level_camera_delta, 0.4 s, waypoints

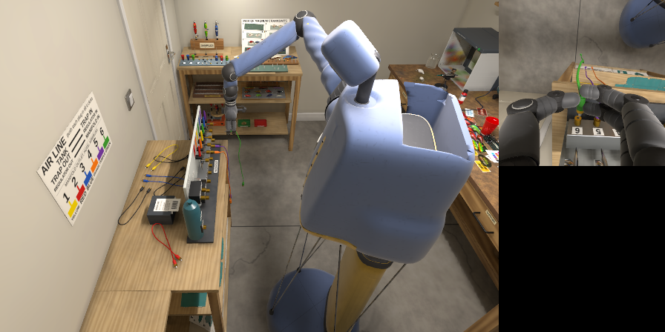R -106 1096 1448, -3 100 -4, 6 -4 -100, 1, tips 0 -14 159, 15 5 160, -15 12 161. Base. Camera 2076, 0 69 73, 100 0 0

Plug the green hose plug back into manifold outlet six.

R476557501500500501499t500519487i500485491m500484490 B500500500
